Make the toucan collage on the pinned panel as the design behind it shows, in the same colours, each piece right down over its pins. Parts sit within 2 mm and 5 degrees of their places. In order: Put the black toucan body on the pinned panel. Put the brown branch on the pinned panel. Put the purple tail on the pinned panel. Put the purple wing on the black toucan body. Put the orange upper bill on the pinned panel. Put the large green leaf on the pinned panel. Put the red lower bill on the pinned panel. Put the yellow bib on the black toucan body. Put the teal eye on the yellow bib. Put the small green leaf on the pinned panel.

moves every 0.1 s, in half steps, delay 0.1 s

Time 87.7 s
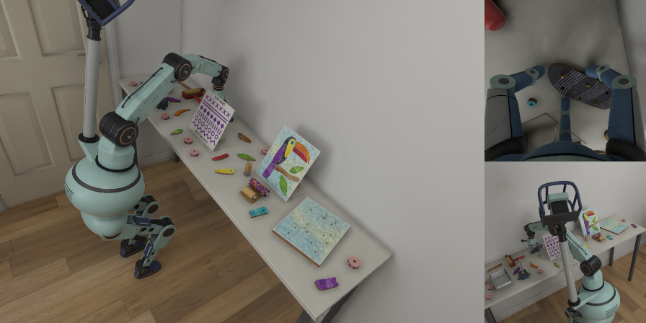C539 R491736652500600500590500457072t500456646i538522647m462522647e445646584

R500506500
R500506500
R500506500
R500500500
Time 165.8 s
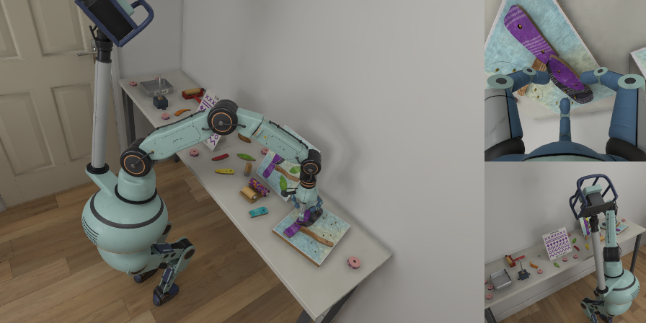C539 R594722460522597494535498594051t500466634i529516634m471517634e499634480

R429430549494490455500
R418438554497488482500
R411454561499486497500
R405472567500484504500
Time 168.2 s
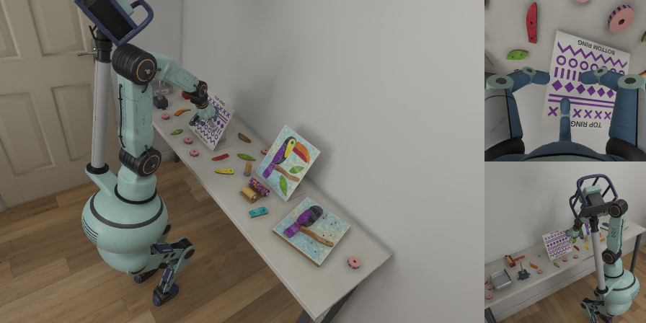C539 R487701566528588537452479585051t500466634i529516634m471517634e430602479

R429502602506478506500
R430502603504478505500
R434502605505478503500
R436504609505480503500
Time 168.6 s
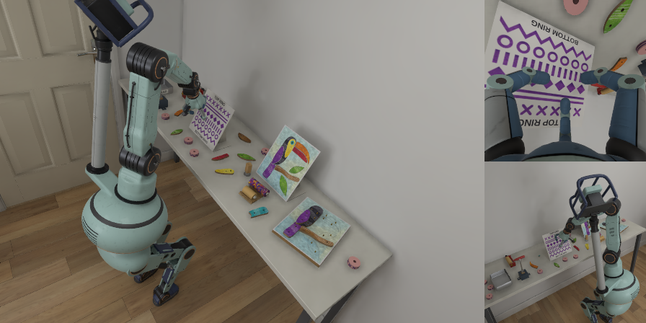C539 R471701588519588544440475576051t500466634i529516634m471517634e438602488

R439508608504482500500
R441512612504482500500
R449522611504482500500
R454536610504484500500
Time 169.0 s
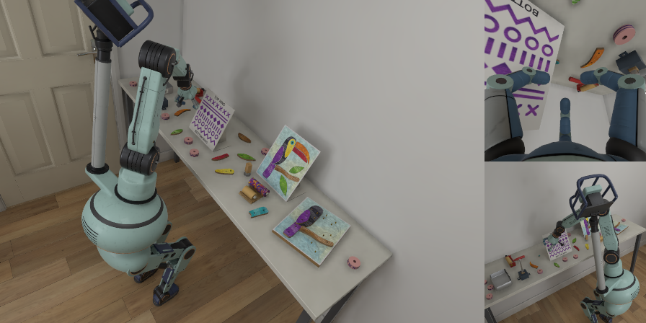C539 R457702611512586549430472565051t500466634i529516634m471517634e441606505

R457556600500486500500
R461576591494486499500
R466586578473488503500
R471584564448492506500
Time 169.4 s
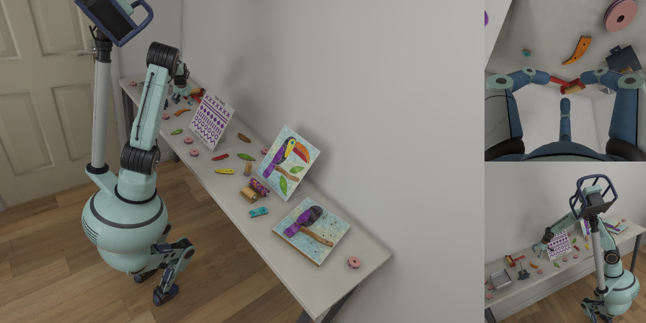C539 R447713632507587549423473557051t500466634i529516634m471517634e442615526

R476576549439492506500
R481564533444494504500
R486546520460498505500
R494530510477498503500
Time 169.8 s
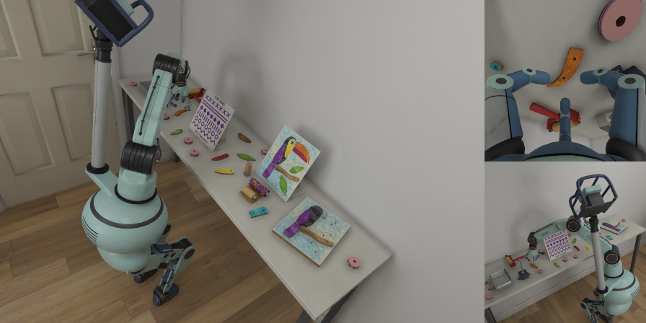C539 R441730642501599510420495560051t500466634i529516634m471517634e440638554

R498514503
R499506502
hold
hold
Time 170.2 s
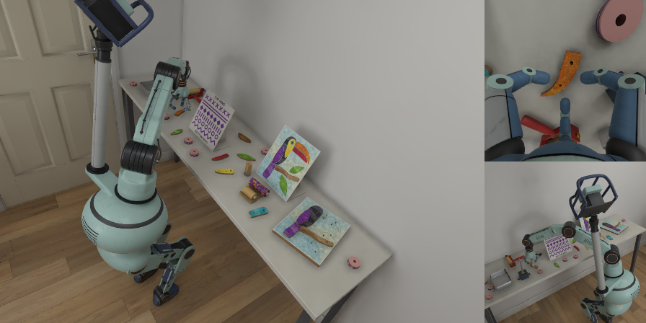C539 R440734643500600500419500559051t500466634i529516634m471517634e439647560

R500506500500502500500t500502499i498499498m502499498
R497512501i498499499m502499499
R496516502t500504498i495498498m505497498
R496516502t500500501i499500500m501500500
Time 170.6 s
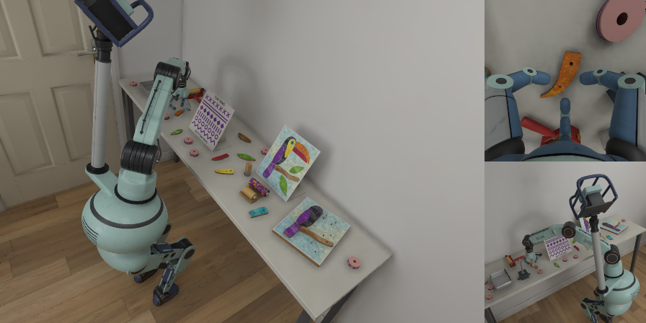C539 R440735643500600500420500560048t500468633i528516633m472516633e439647560

R497516501t500502499i496498498m504498498
R498516499t500499501i499499500m501499500
R500514500t500502500i496498499m504498499
R500510500t500499500i499500500m500500501
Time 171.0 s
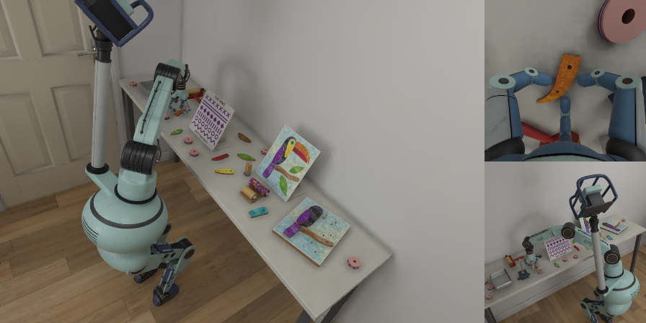C539 R439739644500600500420500560043t500469633i525514632m475514632e438649561

Rt500502498i497498499m503498499
Rt500502500i502501501m498501501
Rt500502500i502501501
Rm498501501
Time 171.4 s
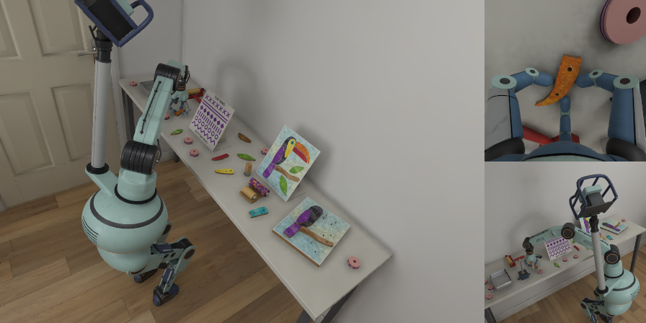C539 R439740644500600500420500560039t500471632i523513632m477513632e438649561

Rt500506500i496498500m504498500
hold
Ri496497500m504497500
Rt500503500i496497500m504497500
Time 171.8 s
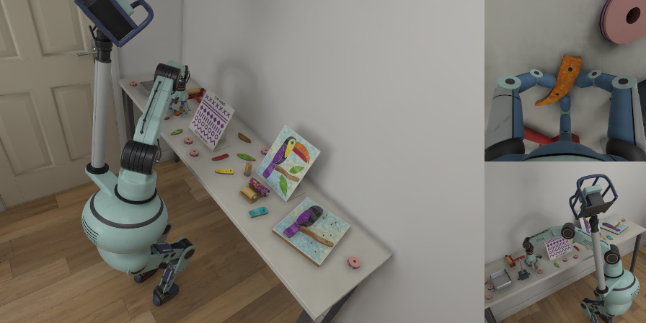C539 R439740644500600500420500560033t500476633i521512632m479512633e438649561

Rt500499499i499499499m501499499
Rt500501499i497498498m503498498
R500500500t500502498i496498497m504498497
R502486497504502500500t500504498i496497498m504498498
R504468493513502498500
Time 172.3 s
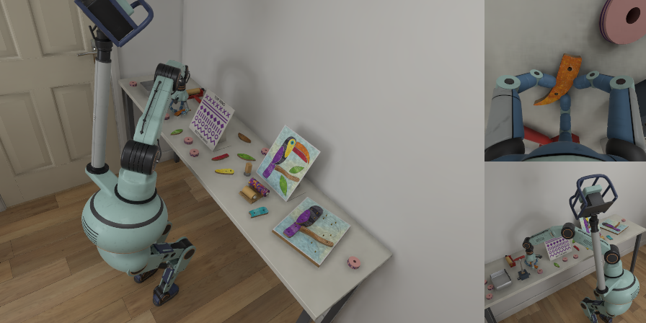C539 R439740643500600500420500560029t500476632i518512632m482511632e438649561

R508446482530504497500m502497499
R511432469549506496500
R510424448560510496500
R505428429561514499500
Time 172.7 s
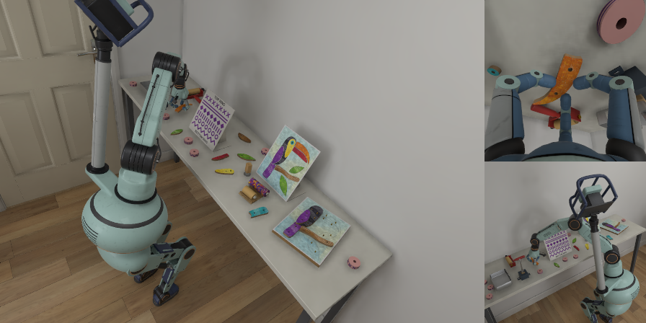C539 R441728640503596528422485561028t500476632i517512632m483511632e440632548

R495442409544516505500i499496499m501497499
R495456397518518508500
R507470393504520509500
R523482390498522508500
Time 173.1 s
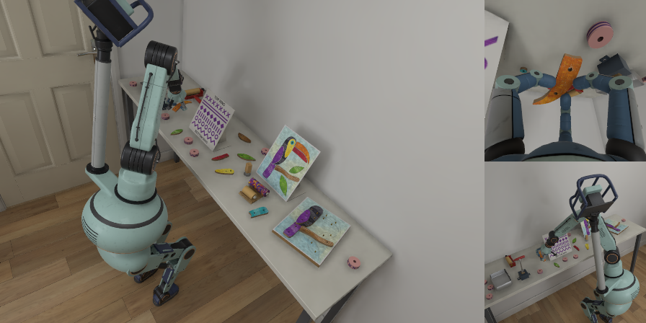C539 R442715620505585552431465564028t500476632i518511632m483511632e441612520

R539490393495526509500
R551494398493526508500
R559498403494528506500
R567498405495530504500i500495499m500497500
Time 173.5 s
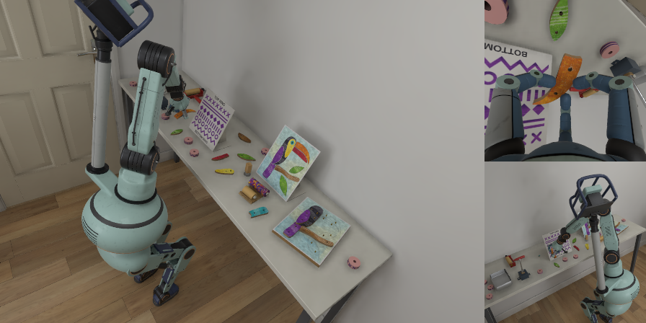C539 R451712597509586549446462576028t500476632i518511632m483511632e441605500

R574498409495530501500
R580498415495530501500
R585498422495530501500
R590496425496530500500
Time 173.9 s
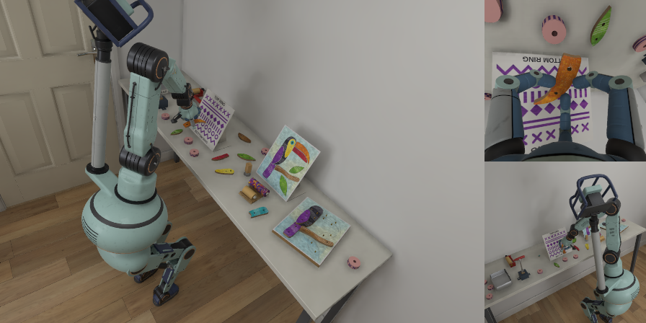C539 R467712578518587545465463586028t500475633i518511632m482511632e437602486

R594494430497530498500
R597494437497530498500
R603494442497530498500
R605492451498528496500
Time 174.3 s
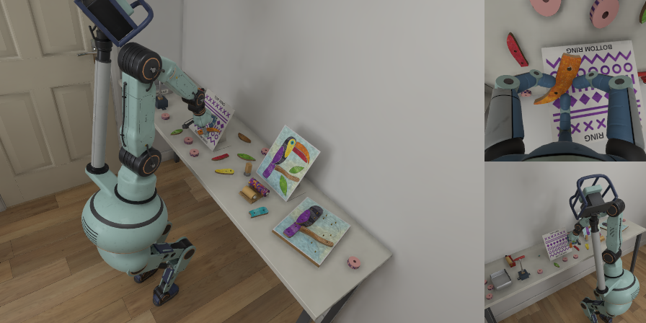C539 R488711563527588539485464592028t500475633i518511632m482510632e432602482

R609492457498526496500
R615490463498524496500
R614490472498522496500
R608490478499520497500
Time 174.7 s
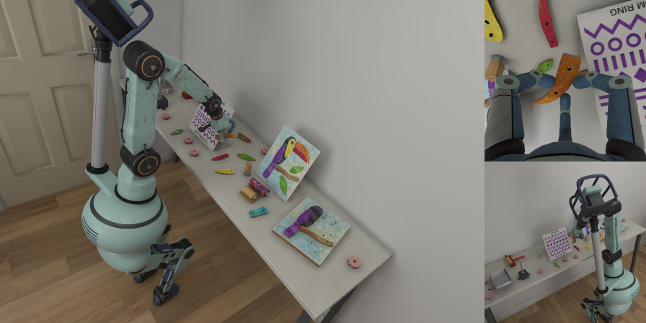C539 R511708555536587533501464593028t500475633i518511632m482510632e434602488

R594490486499516497500
R578492493499510497500
R550496497499506497500
R529498498499504497500
